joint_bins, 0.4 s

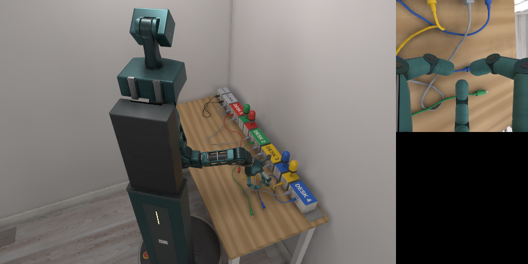R joints 82 2 101 23 -70 86, 139 -440 79, -24 -54 -81, -97 9 23, 24, tips 0 -21 136, 17 10 136, -17 10 137. Torso joints 718. Base. Camera -833 -400 1287, 71 21 -67, 25 -97 -4

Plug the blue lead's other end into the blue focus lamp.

110 129 125 69 139 222 41 128 128 128 128 128 128 128 128 128 128 128 128 128
